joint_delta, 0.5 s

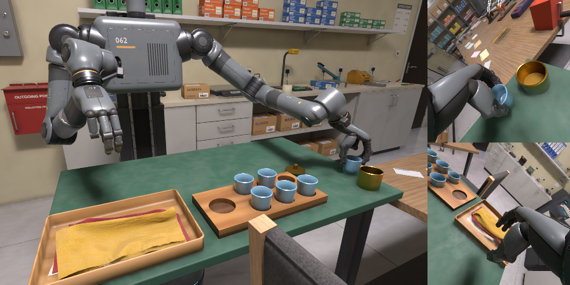R joints 2 16 -24 144 4 -103 22, 434 -151 179, 0 0 -100, 99 17 0, 61, tips 17 8 124, 27 85 125, 6 86 125, -13 40 67. L joints 12 52 -12 82 16 -80 80, 549 583 51, 0 1 -100, -32 -95 -1, 45, tips 17 -17 123, 26 -78 125, 6 -79 125, -13 -42 60. Torso joints 669. Base. Camera 1052 -159 381, -86 39 -34, 42 91 1

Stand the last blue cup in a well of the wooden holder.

R497501500500499503500501t500500500i500500500m500500500r500500500 L480521520598519446483485t501493499i500503500m500504499r500499499 T501
